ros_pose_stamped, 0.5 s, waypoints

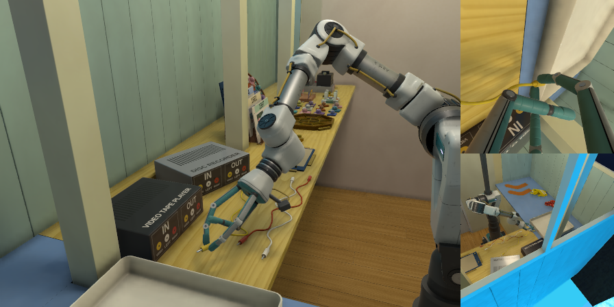R 540 262 72, 41 70 -58, 30 50 81, 35, tips 0 52 156, 10 1 202, -10 1 201. Camera 237 888 553, 35 -87 -36, -93 -36 -3
pose: {position: {x: 0.5401, y: 0.2622, z: 0.0724}, orientation: {x: 0.236, y: 0.858, z: 0.440, w: 0.120}}
gripper: {position: 0.0348}
thumb: {thumb_x: 0.0000, thumb_y: 0.0518, thumb_z: 0.1559}
index: {index_x: 0.0096, index_y: 0.0010, index_z: 0.2016}
middle: {middle_x: -0.0100, middle_y: 0.0009, middle_z: 0.2012}

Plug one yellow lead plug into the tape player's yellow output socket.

pose: {position: {x: 0.5826, y: 0.1761, z: 0.0556}, orientation: {x: 0.487, y: 0.742, z: 0.384, w: 0.255}}
gripper: {position: 0.0201}
thumb: {thumb_x: 0.0000, thumb_y: 0.0517, thumb_z: 0.1566}
index: {index_x: 0.0004, index_y: -0.0006, index_z: 0.1984}
middle: {middle_x: -0.0007, middle_y: -0.0005, middle_z: 0.1978}
